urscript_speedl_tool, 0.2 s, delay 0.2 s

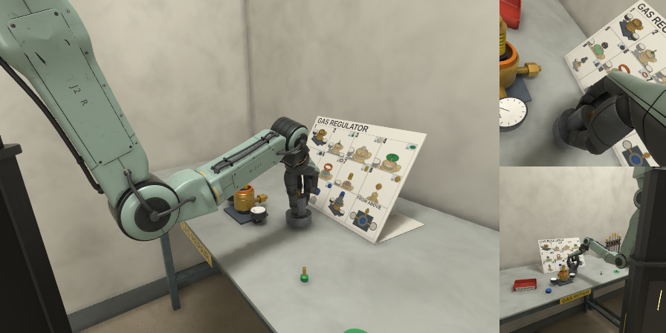R 119 372 765, 0 100 0, 46 0 89, 35, tips 19 28 148, 30 82 150, 8 82 150, -14 52 68. Base. Camera 1235, -2 31 95, 100 6 0

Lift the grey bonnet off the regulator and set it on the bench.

speedl(in_tool([0.003, 0.001, 0.006, 0.00, 0.00, 0.00]), a=5)
rq_move(210)
set_thumb([0.000, 0.000, 0.000])
set_index([0.000, 0.000, 0.000])
set_middle([0.000, 0.000, 0.000])
set_ring([0.000, 0.000, 0.000])
set_base([0.000, 0.000, 0.00])
